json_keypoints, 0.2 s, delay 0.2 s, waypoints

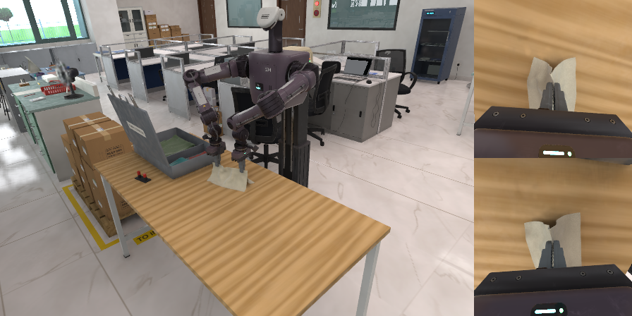R 370 -146 884, 0 1 -100, -98 -20 0, 2. L 328 18 893, 0 0 -100, 98 20 0, 2. Base. Camera 1232 1124 1674, -56 -70 -44, -77 64 -5
{"right": {"points": [369.7, -146.8, 1004.4, 380.4, -143.7, 884.4, 358.7, -148.1, 884.4]}, "left": {"points": [328.2, 18.4, 1012.7, 338.7, 20.0, 892.7, 317.0, 15.6, 892.8]}, "base": [0.0, 0.0, 0.000]}

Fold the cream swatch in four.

{"right": {"points": [383.4, -139.0, 1048.8, 392.8, -137.2, 928.8, 373.0, -140.1, 928.8]}, "left": {"points": [353.5, 31.5, 1059.3, 363.1, 32.3, 939.3, 342.6, 29.5, 939.4]}, "base": [-0.2, 0.0, 0.000]}
